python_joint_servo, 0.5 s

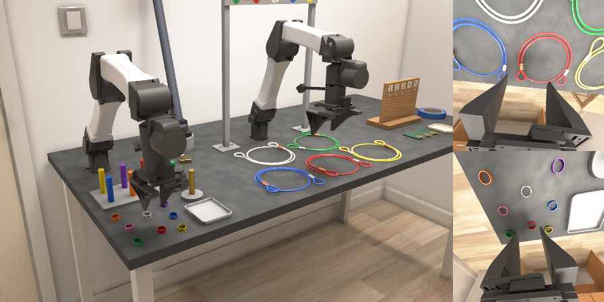R joints 3 42 58 76 89 -4, 479 -278 69, 6 2 -100, -11 99 1, 42. L joints 0 23 75 80 90 0, 398 300 128, 4 0 -100, 1 100 0, 75. Camera 1300 -556 514, -81 47 -35, 50 87 0
right.servo_j([0.051, 0.734, 1.021, 1.327, 1.552, -0.061])
right.gripper.move(0.042)
left.servo_j([0.002, 0.395, 1.316, 1.392, 1.572, -0.008])
left.gripper.move(0.075)

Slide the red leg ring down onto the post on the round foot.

right.servo_j([0.063, 0.814, 0.970, 1.280, 1.561, -0.069])
